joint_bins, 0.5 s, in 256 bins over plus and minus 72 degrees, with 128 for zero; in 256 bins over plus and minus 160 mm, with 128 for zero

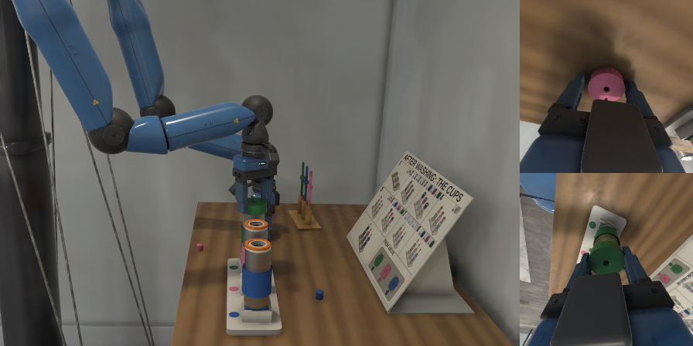R joints -29 17 86 0 -103 -108, 482 7 176, 0 0 -100, 69 73 0, 59. L joints 6 8 69 0 -77 17, 464 254 15, 0 0 -100, 39 -92 0, 77. Torso joints 817. Base. Camera 690 -1169 586, -16 95 -27, 98 17 3

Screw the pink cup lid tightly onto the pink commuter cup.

128 128 128 128 128 128 131 128 127 131 128 126 128 130 128 128 128 128
